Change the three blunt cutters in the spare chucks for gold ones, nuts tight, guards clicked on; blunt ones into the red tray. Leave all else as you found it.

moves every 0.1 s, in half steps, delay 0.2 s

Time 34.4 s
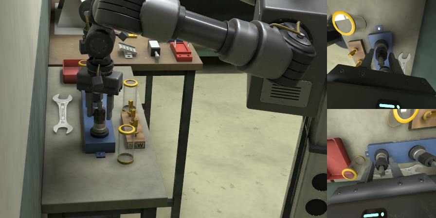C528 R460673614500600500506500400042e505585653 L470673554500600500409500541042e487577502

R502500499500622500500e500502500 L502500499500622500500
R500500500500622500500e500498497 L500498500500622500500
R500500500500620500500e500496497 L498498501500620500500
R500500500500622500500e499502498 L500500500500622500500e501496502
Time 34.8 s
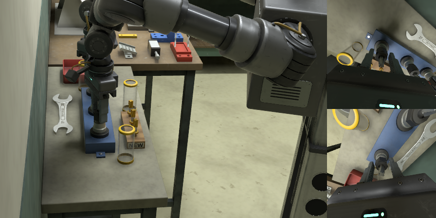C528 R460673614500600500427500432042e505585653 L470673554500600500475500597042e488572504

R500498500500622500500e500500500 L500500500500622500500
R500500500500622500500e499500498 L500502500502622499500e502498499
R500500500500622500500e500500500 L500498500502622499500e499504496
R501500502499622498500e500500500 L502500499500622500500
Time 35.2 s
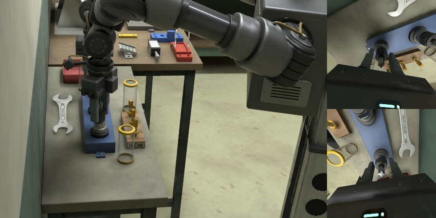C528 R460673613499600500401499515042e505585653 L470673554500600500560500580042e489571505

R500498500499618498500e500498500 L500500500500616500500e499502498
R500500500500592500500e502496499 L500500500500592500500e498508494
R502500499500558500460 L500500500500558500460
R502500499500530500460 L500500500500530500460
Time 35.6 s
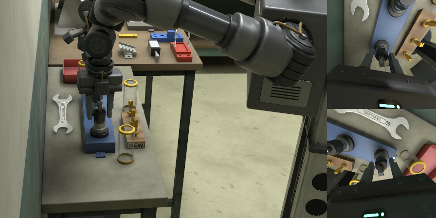C528 R460673614500600500442500582042e505585652 L470673554500600500599500513042e488572504

R500500500500510500460 L501498502500510500460
R501500502500500500469 L500498500500500500465
hold
hold
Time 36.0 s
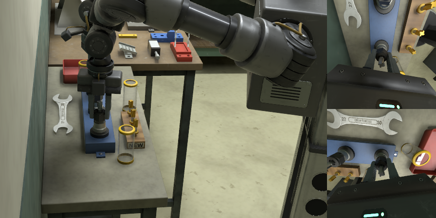C528 R460673613500600500454500589029e505585652 L470673554500600500600500499029e488572504

R501500502500492500500 L500498500500492500500
R501500502500454500500 L500498500500454500500
R501500502500412500500 L498498501500410500500
R501500502500388500500e506470488 L498498501500388500500
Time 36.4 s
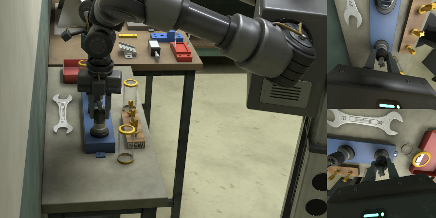C528 R460673613500600500442500582029e505585652 L470673554500600500599500512029e488573504

R501500502500386500500 L500498500500386500500
R501500502500384500500 L500498500500386500500
R501500502500384500500 L500498500498386501500e497512492
R501500502500386500500 L498498501498386501500
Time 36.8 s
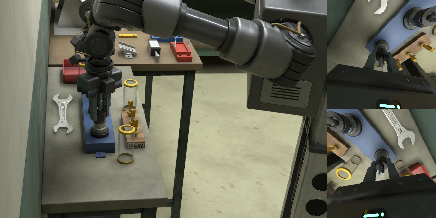C528 R461673613500600500400500503029e506579650 L470673554501600500549500587029e487577501

R500500503500386500500e502494496 L498498501500386500500
R500500503500386500500e500500500 L498498501500388500500
R500500503500384500500e500500500 L498498501498386501500
R500500503500386500500e498502501 L498498501498386501500e499506498
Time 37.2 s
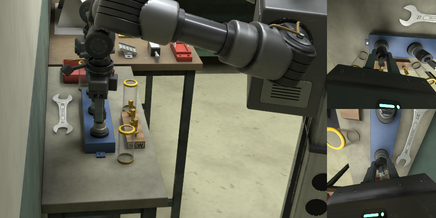C528 R461673613500600500431500428029e507577649 L470673554500600500469500595029e486580500

R498500501500386500500e500502503 L500498500500384500500e502492503
R498500501500386500500e500500500 L500498500500386500500
R498500501500386500500e500498497 L498498501499386498500
R498500501500386500500e501500502 L498498501499386498500e501496504
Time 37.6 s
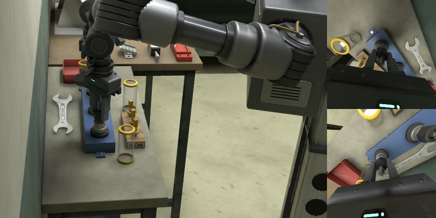C528 R461673613500600500508500400029e507577648 L470673554500600500408500540029e486581499

R498500501500386500500e500502503 L498498501500388500500e502492503
R498500501500386500500e500500500 L498498501500386500500
R500500500500386500500e500498500 L498498501500386500500e500498503
R500500500500386500500e500500503 L498498501500386500500e502494503
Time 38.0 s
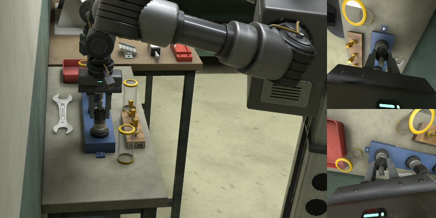C528 R461673613500600500579500439029e507577648 L470673554500600500409500459029e486582499

R500500500500394500500e501500502 L498498501500394500500
R500500500500434500500 L498498501500434500500
R500500500500474500500 L498498501500474500500
hold
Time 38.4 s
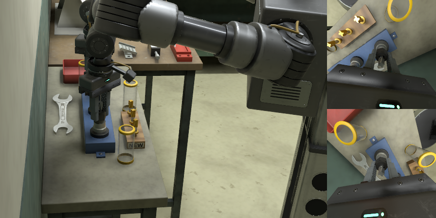C528 R461673614500600500600500494029e507577648 L470673554500600500448500415029e486582499

hold
R500500500500500500513 L498498501500500500513
hold
hold
hold
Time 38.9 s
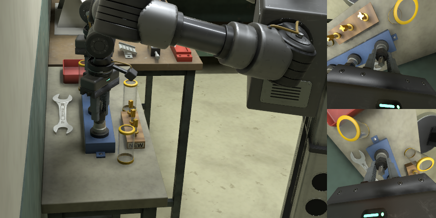C528 R461673614500600500600500496030e507576648 L470673554500600500450500413033e486582499

R500500500500508500500 L502500499500510500500
R500500500500550500500 L502500499500552500500e502490506
R500500500500594500500 L500500500500596500500
R501500502500616500500 L501500502500618500500e504480509
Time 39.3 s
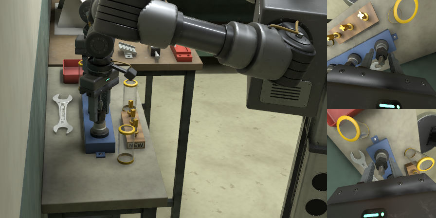C528 R460673613500600500599500490042e506577649 L470673554500600500445500417042e486581500

R501500502500622500500 L501500502499622498500
R500500500500622500500 L500498500500620500500
R500500500500622500500 L500500500500622500500e506480508
R500500500500622500500e498510504 L502500499500622500500
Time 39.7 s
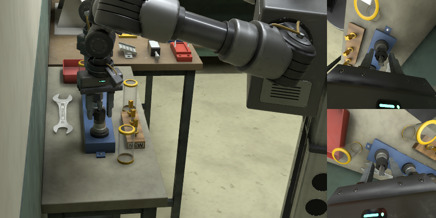C528 R461673614500600500559500419042e505584652 L470673554500600500401500486042e487577501

R500500500500622500500e500498500 L500500500500622500500
R503498500500620500500e499496496 L500500500500622500500
R502500499500622500500e500502500 L500498500500622500500
R500500500500622500500e500500500 L500498500500622500500
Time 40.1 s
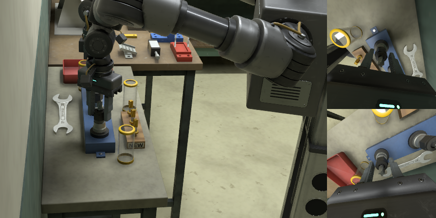C528 R460673614500600500463500407042e505585652 L470673554500600500435500576042e488573504

R500500500500622500500e500498500 L500498500500622500500e500498497
R500500500500622500500e500500500 L500500500500620500500
R502500499500614500500e500498497 L502502499502614499500
R500498500500574500500 L500500500500574500500
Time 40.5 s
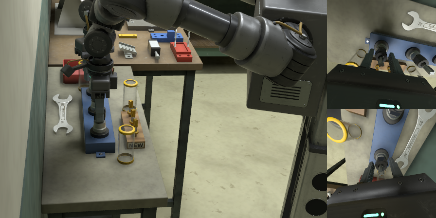C528 R460673614500600500408500460042e505585653 L470673554500600500508500600042e489571505

R501498502500530500460 L501500502500530500460e498506497
R501500502500506500460 L501498502500506500460
R500500500500500500460 L500500500500500500460
R499500498500500500463 L500500500500500500470
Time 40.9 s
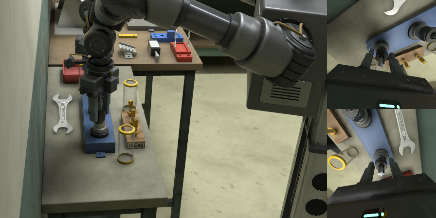C528 R461673614500600500400500504042e505585653 L470673554500600500551500586035e489571505

hold
hold
R500500500500490500500 L500500500500492500500
R500500500500450500500 L500500500500450500500
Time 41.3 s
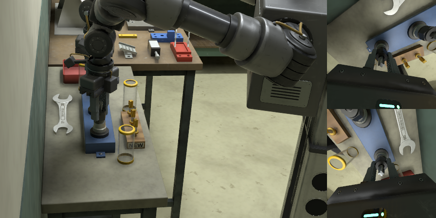C528 R461673614500600500400500504029e505585653 L470673554500600500551500586029e489571505

R500500500500406500500 L500500500500406500500
R500498500500386500500 L500500500500384500500
R502498499500382500500e508466484 L500498500500380500500e496516491
R502496499500380500500 L500498500500380500500
